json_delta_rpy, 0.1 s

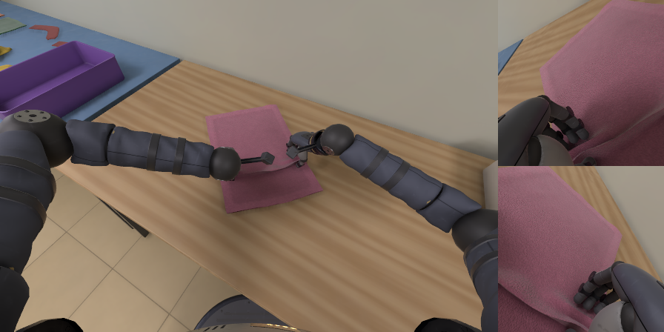R 578 -153 817, 3 1 -100, 94 34 3, 32, tips 15 25 124, 21 72 125, 4 72 125, -13 72 121, -28 74 109. L 521 56 816, 3 0 -100, -99 -17 -3, 24, tips 16 -31 123, 21 -68 125, 4 -73 125, -13 -67 121, -28 -69 109. Base. Head 0 53. Camera 122 0 1376, 61 0 -79, 0 -100 0

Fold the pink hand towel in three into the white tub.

{"right": {"position": {"x": 0.0, "y": 0.0, "z": 0.4}, "rotation": {"roll": 0.1, "pitch": 0.1, "yaw": 0.0}, "grip": 0.26, "thumb": {"thumb_x": 0.0, "thumb_y": 5.2, "thumb_z": -0.9}, "index": {"index_x": 0.0, "index_y": -3.0, "index_z": -0.9}, "middle": {"middle_x": 0.0, "middle_y": -1.4, "middle_z": -1.5}}, "left": {"grip": 0.29, "little": {"little_x": 1.0, "little_y": 1.0, "little_z": 0.0}}}
